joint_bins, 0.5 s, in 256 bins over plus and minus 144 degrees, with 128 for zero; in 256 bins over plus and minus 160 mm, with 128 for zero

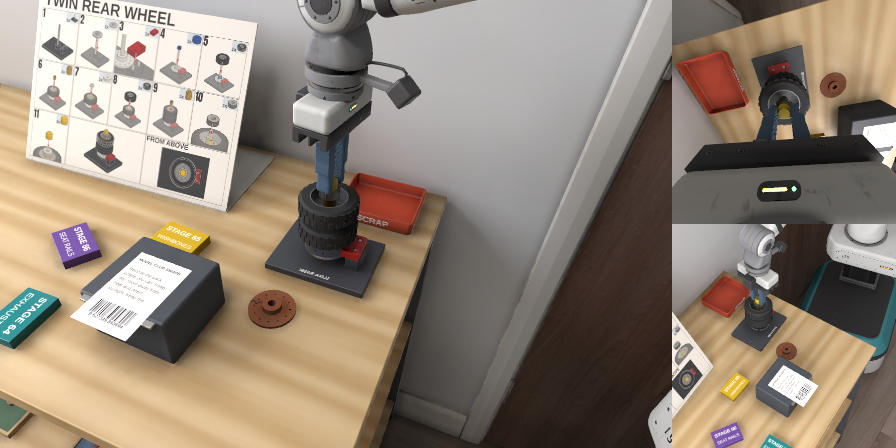R joints 20 32 78 0 69 0, 630 -205 148, 1 0 -100, 34 94 0, 19. Torso joints 317. Camera 553 304 492, 10 -77 -63, -99 -17 4

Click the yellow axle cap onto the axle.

128 127 128 128 128 128 71 129
